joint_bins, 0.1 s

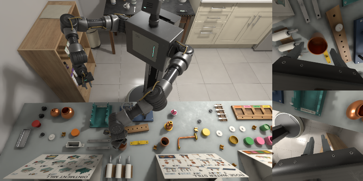R joints 109 24 -117 99 -69 14 96, 540 -200 202, 0 0 -100, 92 -38 0, 25. L joints 93 11 -122 47 -68 23 48, 672 242 112, 0 0 -100, -99 -15 0, 89. Torso joints 733. Base. Camera 790 456 1090, -43 -34 -84, -63 77 1

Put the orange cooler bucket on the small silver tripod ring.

128 128 128 128 128 128 128 57 124 128 128 126 130 126 128 207 128 128 128 128
